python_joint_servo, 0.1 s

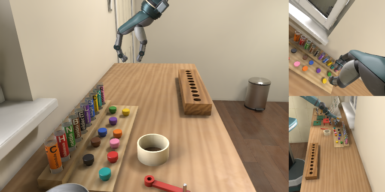R joints -18 24 101 19 0, 622 195 245, -1 0 -100, 95 31 -1, 30, tips 16 25 123, 23 70 125, 6 70 124. Torso joints 687. Base. Camera 257 750 394, 46 -80 -39, -87 -50 -1
arm.servo_j([-0.309, 0.414, 1.763, 0.329, -0.004])
arm.gripper.move(0.030)
arm.move_thumb(0.016, 0.025, 0.123)
arm.move_index(0.023, 0.070, 0.125)
arm.move_middle(0.006, 0.070, 0.124)
torso.move(0.687)
base.move(0.000, 0.000, 0.000)

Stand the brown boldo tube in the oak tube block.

arm.servo_j([-0.364, 0.551, 1.638, 0.308, 0.001])
arm.gripper.move(0.037)
arm.move_thumb(0.015, 0.021, 0.124)
arm.move_index(0.024, 0.073, 0.125)
arm.move_middle(0.006, 0.073, 0.125)
